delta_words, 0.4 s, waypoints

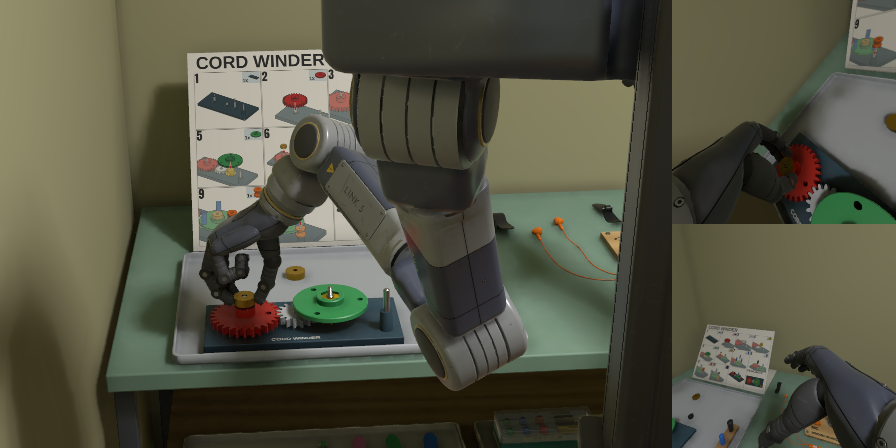R 362 410 1308, -65 72 26, -1 -35 94, 96, tips 15 -12 123, 21 106 124, 4 106 125, -13 107 122, -28 104 102. L -120 639 1257, 0 100 -1, 97 0 -24, 21, tips 16 -30 124, 24 -65 125, 6 -66 125, -9 -40 59, -21 -40 53. Base. Camera 1499, 0 40 92, 100 1 0

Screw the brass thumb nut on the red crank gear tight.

R right 0 tipaway 0 L left 1 down 1 near 2 cw 50 tipright 1 close 15t498490497i499508498m500505498r499498498l500499499 B500500500
